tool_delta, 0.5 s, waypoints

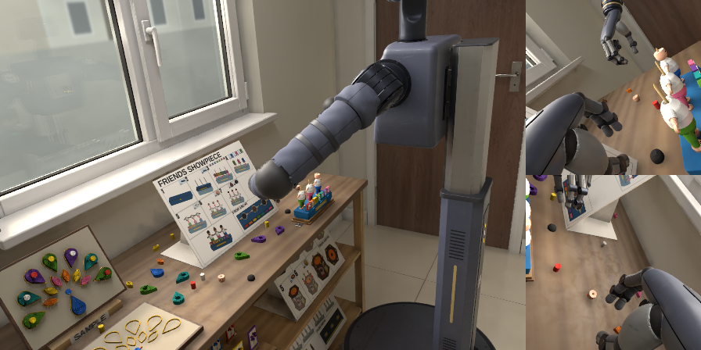R 143 580 1623, 0 100 0, -96 0 -26, 37, tips 15 21 124, 24 73 125, 6 73 125, -10 40 66, -21 40 59. L -6 621 1381, 10 88 46, -20 47 -86, 30, tips 15 -24 125, 24 -69 126, 6 -69 125, -10 -40 66, -22 -39 59. Base. Camera 1443, -4 36 93, 99 10 0

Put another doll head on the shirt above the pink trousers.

R500498500500500500499t500500500i500500500m500501500r500500500l500500500 L501499501t500500500m500500500r500500500l500500500 B500500572
